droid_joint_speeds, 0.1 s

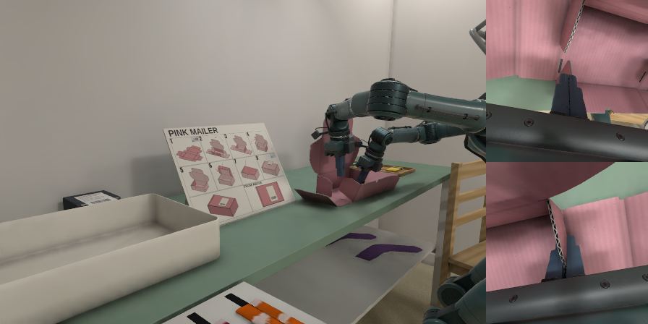R joints 75 20 -85 95 54 -87 81, 514 -40 18, 38 -4 -92, -11 -99 -1, 2. L joints 105 45 -108 94 108 -75 37, 491 194 99, 0 -18 -98, -13 -97 18, 0. Torso joints 310. Base. Camera 0 1288 331, 64 -75 -17, -76 -65 0

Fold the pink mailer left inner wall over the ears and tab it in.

[0.00, 0.01, 0.00, 0.01, 0.00, 0.01, 0.00, 1.00, -0.18, 0.44, 0.18, -0.36, 0.14, 0.02, -0.75, 0.71, 0.001, 0.000, 0.000, 0.00]
